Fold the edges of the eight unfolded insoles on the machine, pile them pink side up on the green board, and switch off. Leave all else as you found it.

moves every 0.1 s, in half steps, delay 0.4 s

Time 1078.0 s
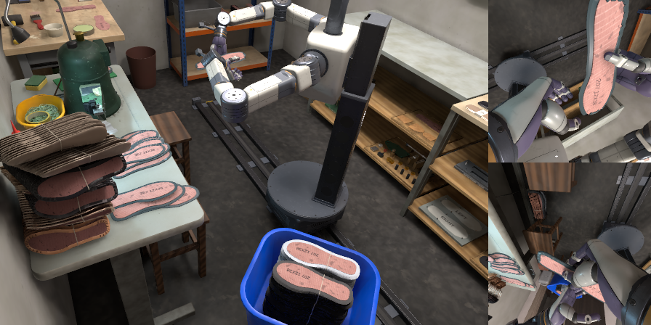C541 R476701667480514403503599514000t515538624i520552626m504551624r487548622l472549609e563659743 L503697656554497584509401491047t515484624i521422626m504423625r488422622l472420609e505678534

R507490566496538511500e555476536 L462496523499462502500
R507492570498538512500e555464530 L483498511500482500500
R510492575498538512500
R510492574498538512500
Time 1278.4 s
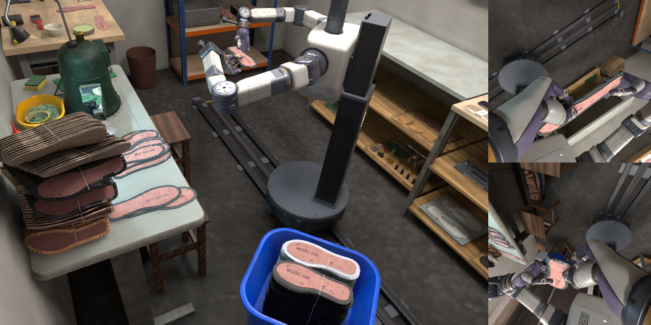C541 R507696693500495400498600495000t515537624i521551626m504552625r488547622l472549609e590673761 L509695663576496565507401487001t516465625i522448626m504450623r487453621l472451610e498679548

Lt500507500i499489499m500487502r501490500
Lt500499500i499498500m500492501r501493499l501494499
hold
hold
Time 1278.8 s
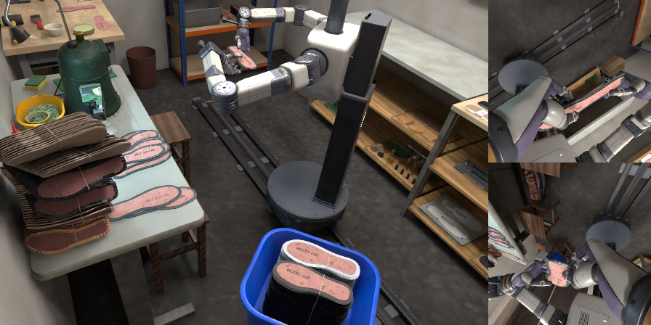C541 R507696693500495400497600495000t515537624i521551626m504552625r488547622l472549609e590673761 L509695663576496565506401487030t515479624i523431625m504436624r487435622l471434610e498679548

Ll500499500
hold
hold
L490500492
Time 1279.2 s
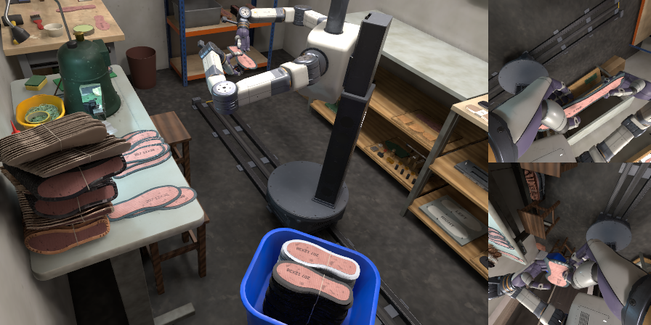C541 R507696693500495400497600495000t515537624i521551626m504552625r488547622l472549609e590673761 L509695663576496565506401487040t515480624i521426625m504426625r488426621l472424609e498679548

L471500475
L453502458
L451502447
L454504437
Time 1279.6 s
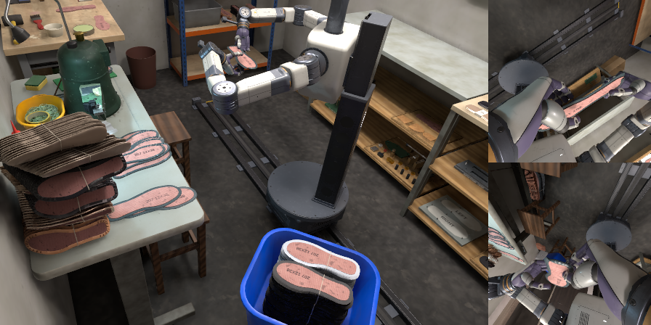C541 R507696693500495400497600495000t515537624i521551626m504552625r488547622l472549609e590673761 L509695663576496565506401487040t515480624i521426625m504426625r488425621l472423609e498679548

L462502427
L466500414
Rt502511497m500496498 L472500403
L476500398
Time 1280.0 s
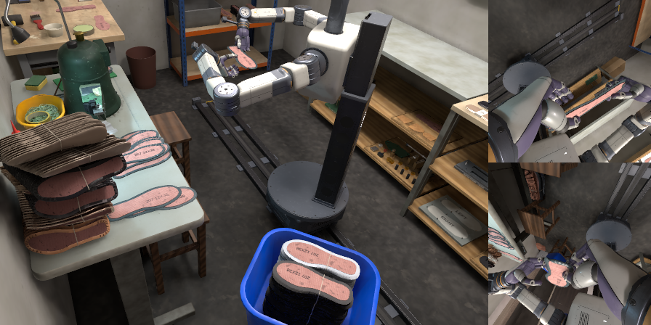C541 R507696693500495400497600495000t515537624i521551626m504552625r488547622l472549609e590673761 L502696656576496565507401487040t515480624i521426625m504426625r488425621l472423609e500679544

L477500397e541476444
L483500416
L491500452
hold
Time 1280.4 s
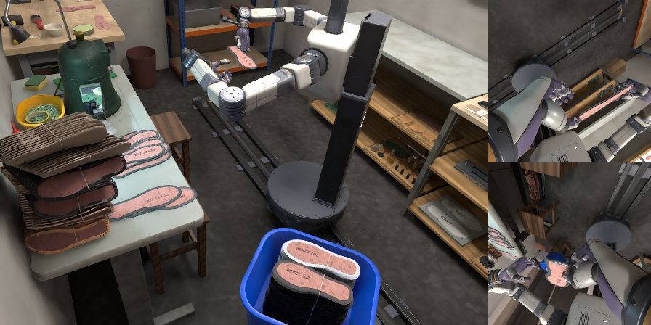C541 R507696693500495400497600495000t515537624i521551626m504552625r488547622l472549609e590673761 L494696637576496565507401487040t515480624i521426625m504426625r488425621l472423609e508677531

hold
hold
hold
hold
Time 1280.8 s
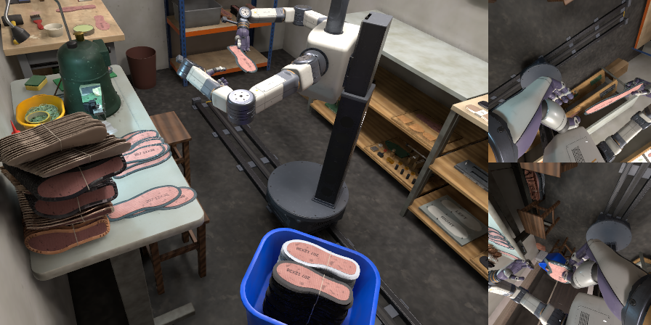C541 R507696693500495400497600495000t515536624i521551626m504552625r488547622l472549609e590673761 L491696623576496565507401486040t515480624i521426625m504426625r488425621l472423609e512674525

B500500502
B499500507
B499500512
B499501518
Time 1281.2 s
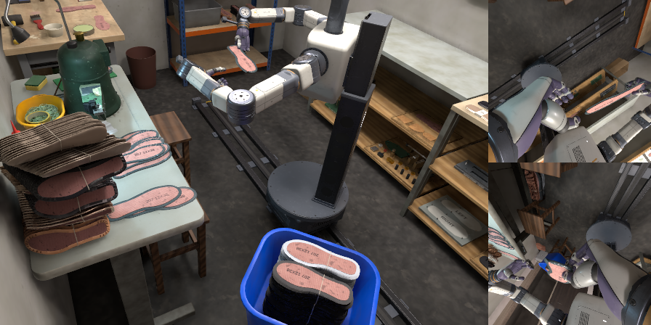C541 R507696693500495400497600495000t515536624i521551626m504552625r488547622l472549609e590673761 L491696623576496565506401487040t515480624i521426625m504426625r488425621l472423609e512674525

L498500499 B499502524
R498500499501500498500 B498502529
B497502535
B497502540
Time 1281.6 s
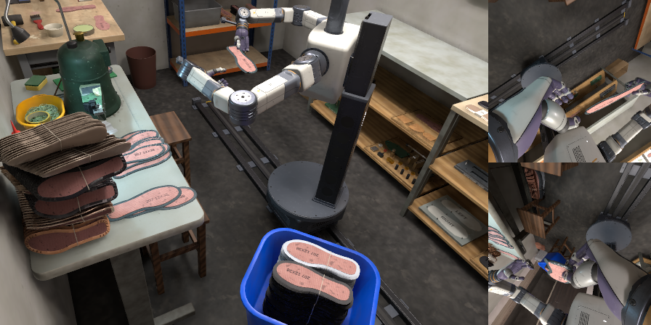C541 R506696690502495400498600495000t515536624i521551626m504552625r488547622l472549609e586673760 L492696620574496567507401487040t515480624i521426625m504426625r488425621l472423609e516674522

B496503545
B496503549
B496504555
B496505559
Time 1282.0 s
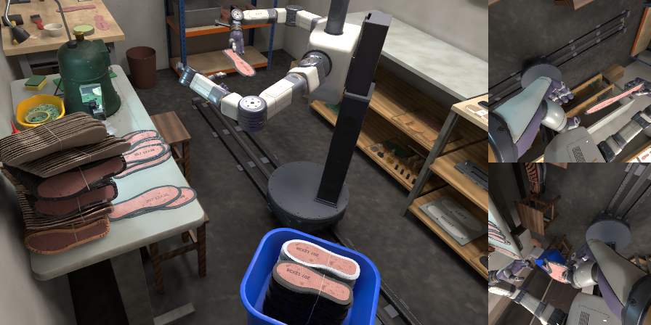C541 R501696679512495401499600495000t515536624i521551626m504552625r488547622l472549609e573673755 L493696608567496574508401487040t515480624i521426625m504426625r488425621l472423609e527674511

B495506563
B495507566
B495507570
B494508574
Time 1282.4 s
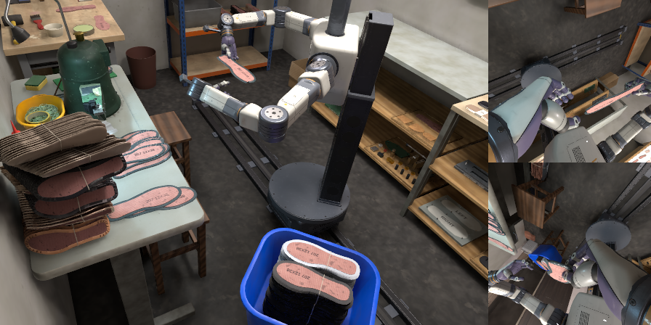C541 R496696662524495403499600495000t515536624i521551626m504552625r488547622l472549609e559673747 L497696590557496582510401489040t515480624i521426625m504426625r488425621l472423609e541674500

B495509576
B495510580
B495511583
B496512584
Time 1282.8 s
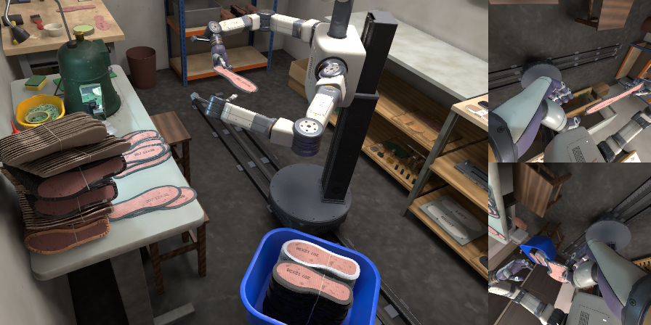C541 R492696630546495411501600495000t515536624i521551626m504552625r488547622l472549609e532673725 L509696561538496593512401491040t515480624i521426625m504426625r488425621l472423609e576674481

B497513586
B497513587
B497513588
B499513588
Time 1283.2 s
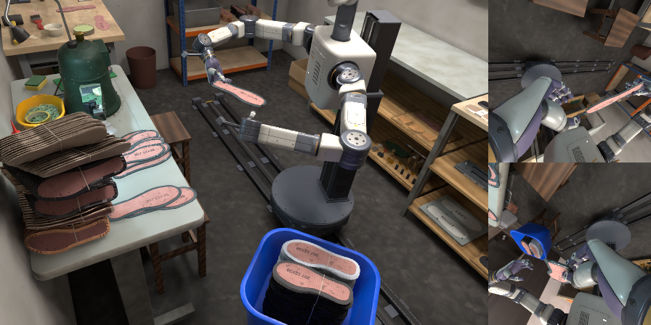C541 R495696596565495424502600495000t515536624i521551626m504552625r488547622l472549609e511673697 L528696533515496599514401494040t515480624i521426625m504426625r488425621l472423609e613674471

B500514588
B500514588
B501513588
B503513588
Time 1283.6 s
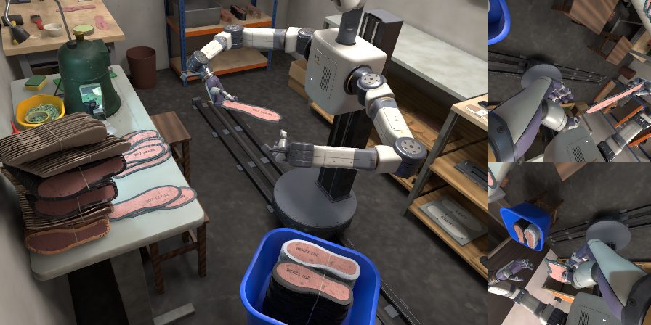C541 R507696559582495443503600496000t515536624i521551626m504552625r488547622l472549609e496673661 L555696507489496599515401498040t515480624i521426625m504426625r488425621l472423609e652674468

B503512585
B503512583
B504511582
B505510578
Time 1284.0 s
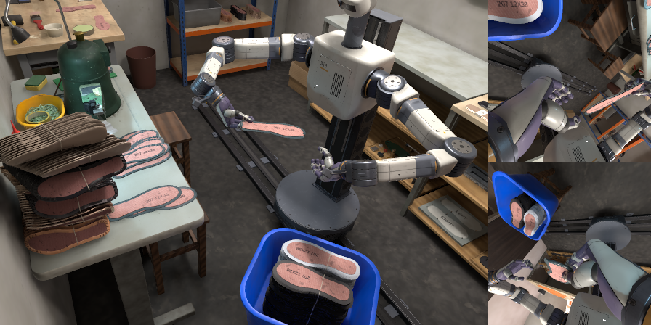C541 R523696530593495464504600497000t515536624i521551626m504552625r488547622l472549609e491673631 L583696489467496594515401501040t515480624i521426625m504426625r488425621l472423609e681674473

B505509575
B505508572
B505507570
B505506565
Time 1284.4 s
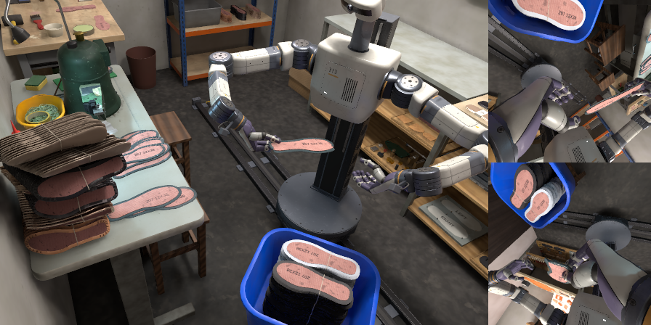C541 R551696499599496491504600498000t515536624i521551626m504552625r488547622l472549609e492673583 L619696477442496581514401505040t515480624i521426625m504426625r488425621l472423609e722674490

B504506561
B504505557
B505504553
B504503548
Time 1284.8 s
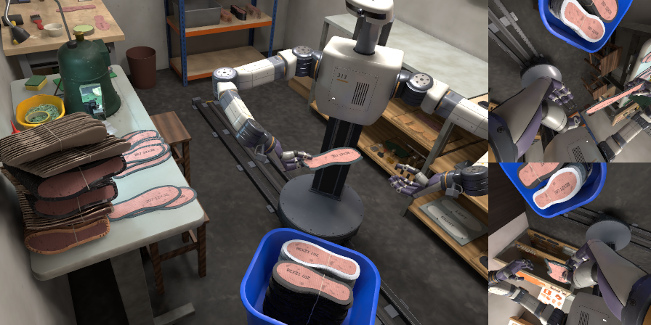C541 R572696483599495509505600499000t515536624i521551626m504552625r488547622l472549609e498673559 L644696474428496569513401508040t515480624i521426625m504426625r488425621l472423609e739674504

B503503542
B503502538
B503502532
B502502527
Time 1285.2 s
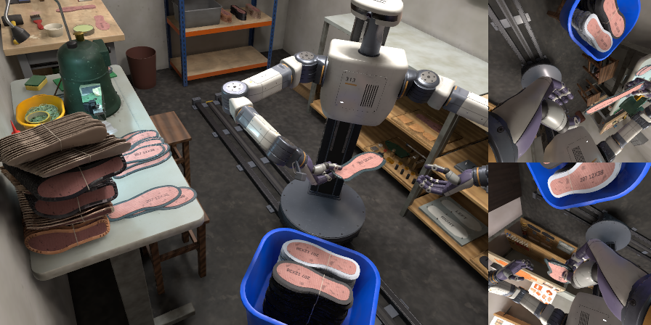C541 R596696472596495528505600500000t515536624i521551626m504552625r488547622l472549609e510673530 L668696476416496554511401510040t515480624i521426625m504426625r488425621l472423609e758674525

L500500500 B501501521
B501500516
B501500510
hold
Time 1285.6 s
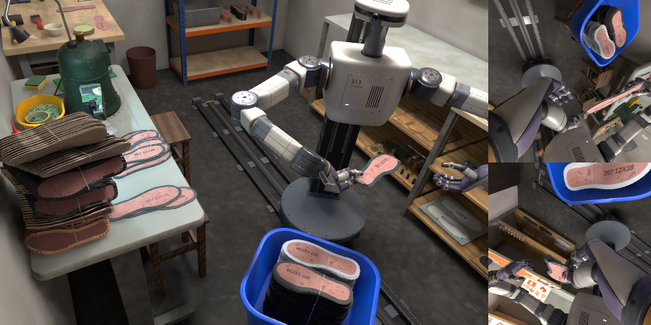C541 R609696468593495537505600500000t515536624i521551626m504552625r488547622l472549609e516673519 L680696479411496546510401511040t515480624i521426625m504426625r488425621l472423609e763674534

R500500500
hold
hold
hold
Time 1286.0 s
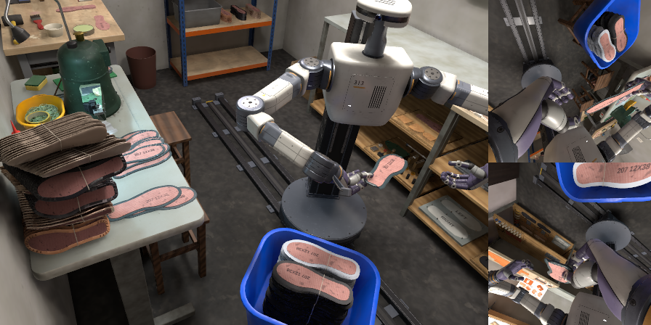C541 R616696466591495542505600500000t515536624i521551626m504552625r488547622l472549609e520673513 L686696481409496542509401512040t515480624i521426625m504426625r488425621l472423609e766674541

hold
hold
R487500495500522500500
R472500488500546500500
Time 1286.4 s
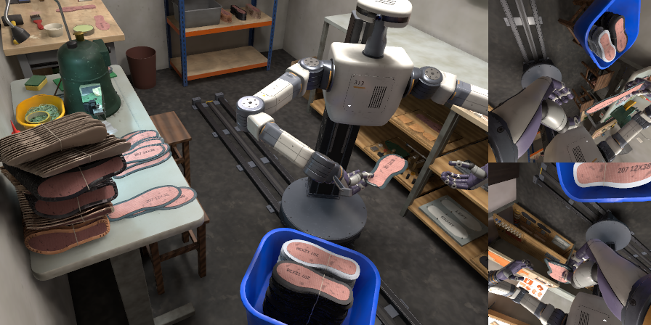C541 R616696466591495542505600500000t515536624i521551626m504552625r488547622l472549609e520673513 L686696481409496542510401512040t515480624i521426625m504426625r488425621l472423609e766674540

R457500485500560500500
R450500485500560500500
R445502483502560501500
R440502479501560503500
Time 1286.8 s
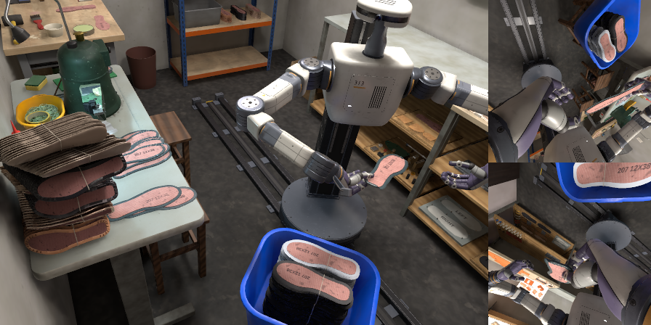C541 R615696465594496533505600500000t515536624i521551626m504552625r488547622l472549609e515672518 L686696481409496542510401511040t515480624i521426625m504426625r488425621l472423609e766674540

R429502479499558502500
R419500482500558500500e457474574
R412500486500558500500
R407500489500560500500
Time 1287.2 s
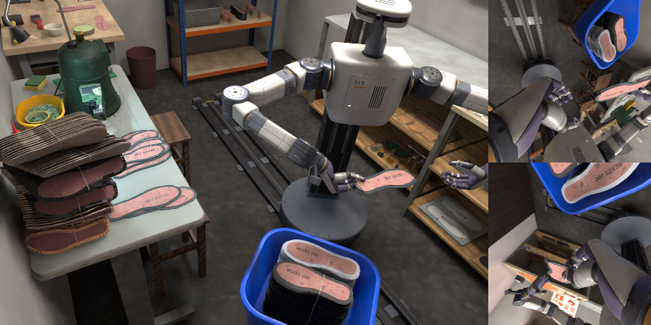C541 R605697460600496492504600498000t515536624i521550626m504552625r488547622l472549609e504670532 L686696481409496542510401512040t515480624i521426625m504426625r488425621l472423609e766674540

R401500491500560500500
R394500495503560499500
R387500501503558499500
R382502505502560501500
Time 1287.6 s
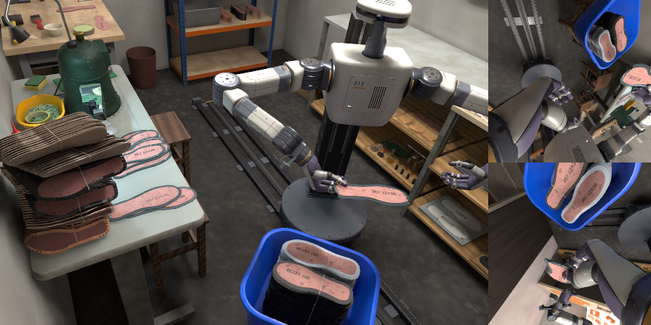C541 R588697455588497453502600497000t515536624i521550626m504552625r488547622l472549609e496666547 L686696481409496542510401511040t515480624i521426625m504426625r488425621l472423609e766674540

R379502513500560500500
R377500519500560500500
R374500526500560500500
R375500531500558500500
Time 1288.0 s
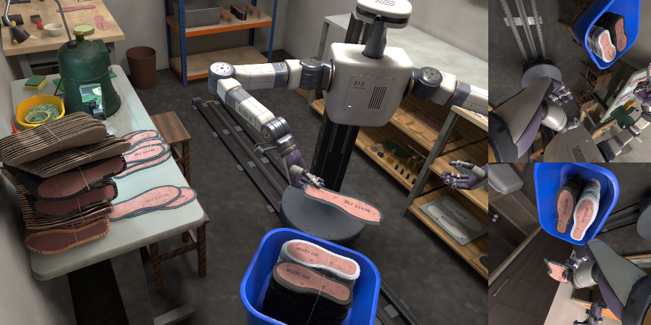C541 R568697453567497425501600497000t515536624i521550626m504552625r488547622l472549609e493665558 L686696481409496542510401512040t515480624i521426625m504426625r488425621l472423609e766674540

R377502538500558500500
R379500543500556500500
R382500552501556498500
R384500559501556498500
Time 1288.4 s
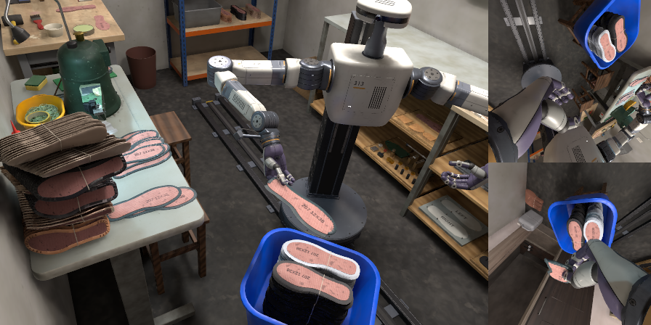C541 R539697457527497404499600497000t515536624i521550626m504552625r488547622l472549609e490666577 L686696481409496542510401512040t515480624i521426625m504426625r488425621l472423609e766674540

R389500563500554500500e509508554 Le499500502
R392500568500554500500
R398502575500554500500
R402504580501556498500
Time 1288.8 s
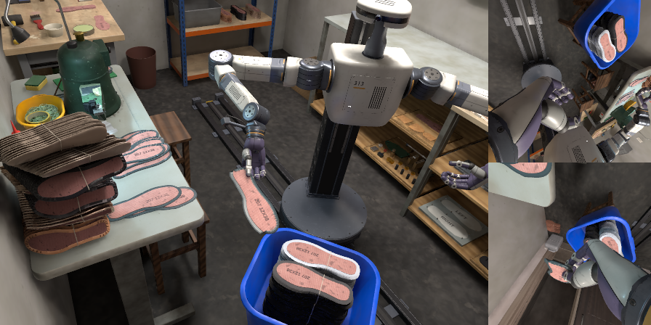C541 R514697466489497401499600498000t515536624i521550626m504552625r488547622l472549609e491666589 L686696481409496542510401511040t515480624i521426625m504426625r488425621l472423609e766674540

R407500586501556498500
R412498590500556500500
R418500596502556501500e513510541
R422502602500556500500
